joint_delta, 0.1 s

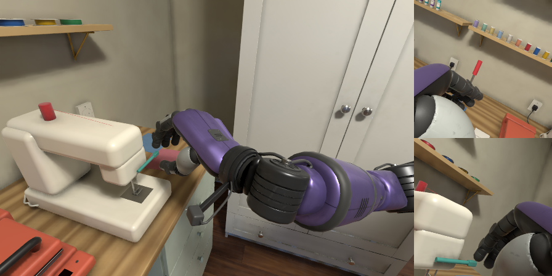R joints 44 17 -41 92 -39 -78 82, 1018 -327 168, 71 -26 -65, 46 -53 71, 35, tips 26 51 218, 37 113 219, 7 113 219, -22 114 213, -48 117 191. L joints 43 18 -12 124 20 -92 84, 844 232 378, 52 -66 -54, -80 -60 -3, 168, tips 26 19 216, 37 -182 218, 7 -183 219, -22 -184 213, -49 -181 180. Torso joints 480. Camera 746 96 494, 28 -82 -49, -94 -33 1

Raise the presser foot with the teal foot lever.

R513497505484504516501499t500500500i500500499r500501500l500500500 L500500501499502501499500
